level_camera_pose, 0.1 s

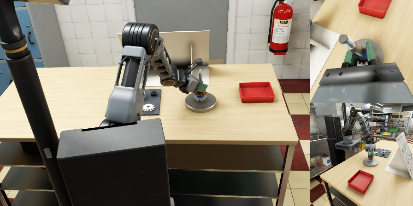R 135 816 1265, 73 57 37, 45 0 -89, 26. Base. Camera 1747, -5 57 82, 100 8 0
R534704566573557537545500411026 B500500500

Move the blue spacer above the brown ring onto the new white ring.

R534699566573557537545500411016
